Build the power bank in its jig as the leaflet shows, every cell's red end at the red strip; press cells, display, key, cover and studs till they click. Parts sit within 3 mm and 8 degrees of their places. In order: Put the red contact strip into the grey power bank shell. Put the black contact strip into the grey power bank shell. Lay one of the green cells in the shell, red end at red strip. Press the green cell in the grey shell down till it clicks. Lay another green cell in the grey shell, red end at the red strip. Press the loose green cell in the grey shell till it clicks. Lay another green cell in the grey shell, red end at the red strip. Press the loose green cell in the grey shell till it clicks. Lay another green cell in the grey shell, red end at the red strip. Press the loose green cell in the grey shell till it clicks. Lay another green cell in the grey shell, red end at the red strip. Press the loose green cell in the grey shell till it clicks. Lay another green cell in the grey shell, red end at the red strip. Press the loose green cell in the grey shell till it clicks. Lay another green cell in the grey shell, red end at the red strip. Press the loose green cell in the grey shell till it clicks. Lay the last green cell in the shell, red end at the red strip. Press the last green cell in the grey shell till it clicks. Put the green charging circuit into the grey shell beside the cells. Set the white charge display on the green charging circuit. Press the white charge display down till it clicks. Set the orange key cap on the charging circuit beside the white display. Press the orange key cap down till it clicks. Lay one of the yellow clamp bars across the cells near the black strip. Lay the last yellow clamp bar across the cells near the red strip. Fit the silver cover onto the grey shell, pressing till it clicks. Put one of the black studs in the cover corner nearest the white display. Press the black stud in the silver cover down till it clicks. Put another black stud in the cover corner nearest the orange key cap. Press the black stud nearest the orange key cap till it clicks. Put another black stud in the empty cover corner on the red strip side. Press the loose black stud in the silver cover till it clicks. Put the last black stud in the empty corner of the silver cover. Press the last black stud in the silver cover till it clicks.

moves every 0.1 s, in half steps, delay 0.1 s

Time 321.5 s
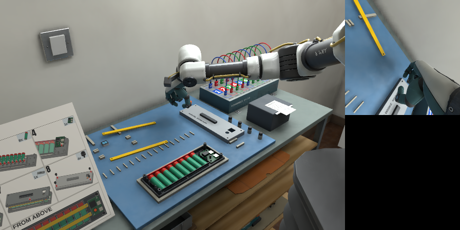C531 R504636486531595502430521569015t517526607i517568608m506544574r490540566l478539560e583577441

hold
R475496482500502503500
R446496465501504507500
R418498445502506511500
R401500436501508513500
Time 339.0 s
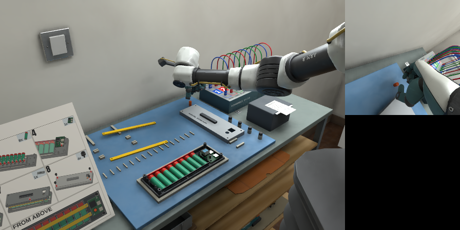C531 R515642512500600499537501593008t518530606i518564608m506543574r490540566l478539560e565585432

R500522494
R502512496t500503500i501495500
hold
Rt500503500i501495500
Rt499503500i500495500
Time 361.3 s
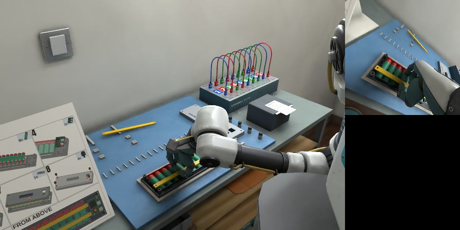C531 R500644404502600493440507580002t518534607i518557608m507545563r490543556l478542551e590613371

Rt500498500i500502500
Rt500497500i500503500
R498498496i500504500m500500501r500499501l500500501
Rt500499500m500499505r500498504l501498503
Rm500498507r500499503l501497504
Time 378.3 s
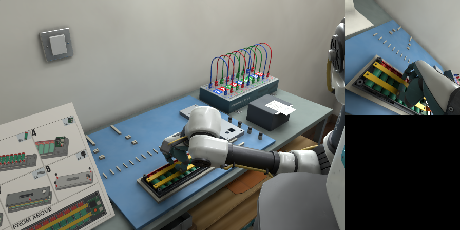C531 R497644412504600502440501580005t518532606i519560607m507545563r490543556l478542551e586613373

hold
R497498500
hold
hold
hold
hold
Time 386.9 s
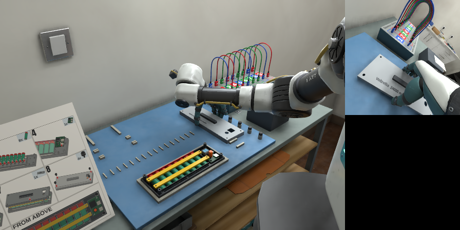C531 R527644479500600500579500562081t516500625i520597627m503596625r488596622l472602603e572589413

hold
R500490497
R500482497t499521500i500492501r500495501
R500470497
R499460494501498498500
R493452480501488498500
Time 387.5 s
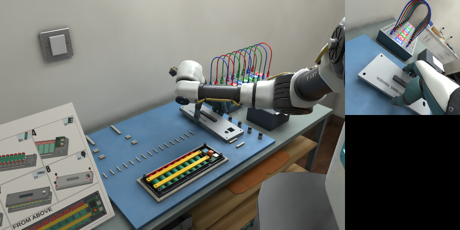C531 R527638479500600501578500563081t516500625i520596627m503596625r487595622l472602603e573587415

R486448459501476498500
R475448431503458500500t498522500i500493502m501490500r501496500
R466452409504444498500
R459462393502434497500
R457470389502432497500
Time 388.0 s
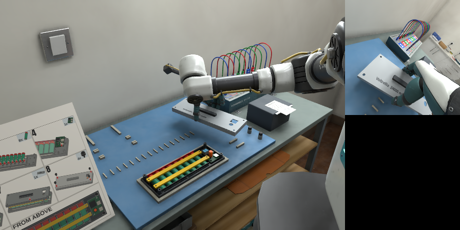C531 R520628460501600504546496589081t515500625i520597627m504596625r488596622l472602603e587573421

R455478388502432497500
R455484388502432497500
R454492389503432500500
R454496389504430498500
R455502388504430498500
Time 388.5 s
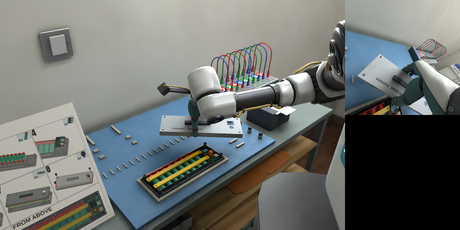C531 R511625436500600507495493600081t515500625i520597627m504596625r488596622l472602603e593588409

R457508389504432498500
R457516392506434499500
R459526398506436499500
R468532420504450498500
R479530446502466497500
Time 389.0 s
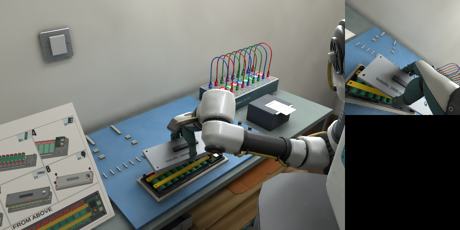C531 R502630411497599510445489583081t515500625i520597627m504596625r488596622l472602603e592612374

R489520471501482498500
R496508489
hold
hold
hold
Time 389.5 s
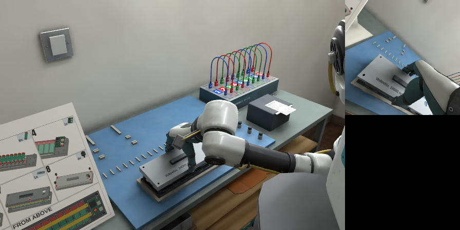C531 R500633408496599511438489578081t515500625i520597627m504596625r488596622l472602603e592613368

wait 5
R497498498
hold
R497498498
hold
hold
R498504496500498500500
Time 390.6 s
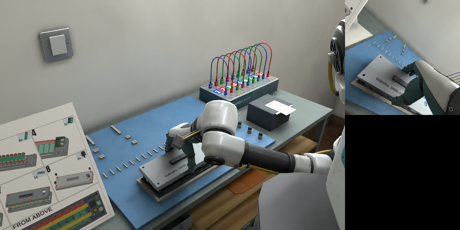C531 R500633408496599510438489578081t515500625i520597627m504596625r488596622l472602603e592613368

R498510493503496500500
R499514494
R500512497
R503508502
R506502505
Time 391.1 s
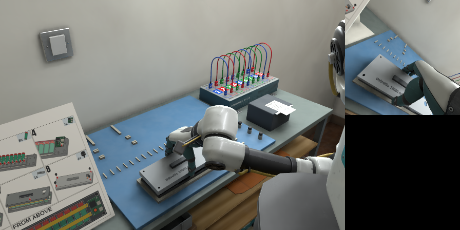C531 R500636408496599512437489577081t515500625i520597627m504596625r488596622l472602603e593613367

R506502505498500503500t498521500i501493501r500495501
R503502502495500506500
R496502505
R491500508497500500500t498523500i500495501m500492499r500497500
R490500510490500493500
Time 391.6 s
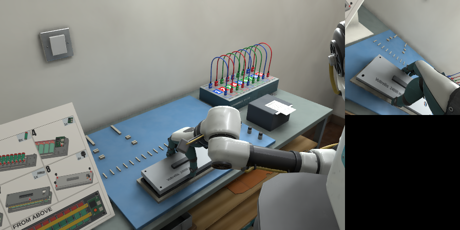C531 R501637409494599508437490577081t515498624i521595627m504594625r488594622l472602603e596611372

R492502507484500488500
R492506501489500489500
R494510495495500494500
R496508492
hold
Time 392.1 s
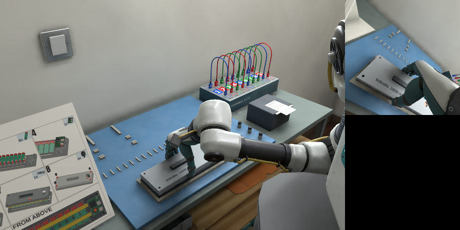C531 R500639409500600501437499578081t514499624i521596627m504595625r488595622l472602603e592611376

hold
hold
Rt501523501m500492500
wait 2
R501506498t502536498i499488502m501488500r500495500
R502516497498500499500t503546494i499483502m501485499r500493500l500499500
R505526496498500496500t503547494i499482502
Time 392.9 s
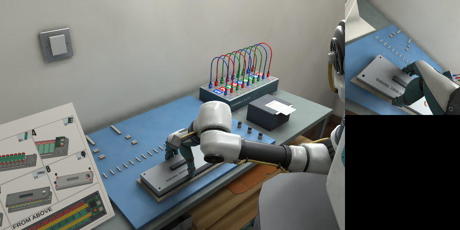C531 R500640409500600501437499578081t514500625i520596627m504595625r488595622l472602604e593611376

R505536496496500495500i500481502m500485499r500492501l500501500
R505536496t503548493i500479502m500486499r500494500l500498502
Rl500499501
hold
Rr500493501l500497501
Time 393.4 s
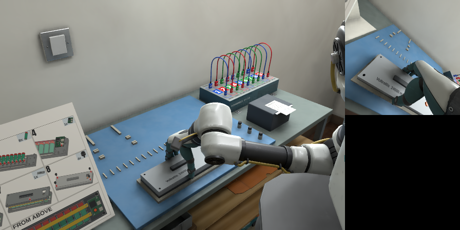C531 R500640409500600501437499577081t514500625i520597627m504595625r487595621l472599605e593611376

hold
R504522498t501525500i500490502m500493500r500496500l500499500
R501504498498500499500t500501500i500501500m500500501r500500499
R500496500t500498500i500502499m500502500r500502500l500503499
R498494499t500496500m500504500r500504500l500504499
Rt500492499i500503499m500510500r500510500l500505498
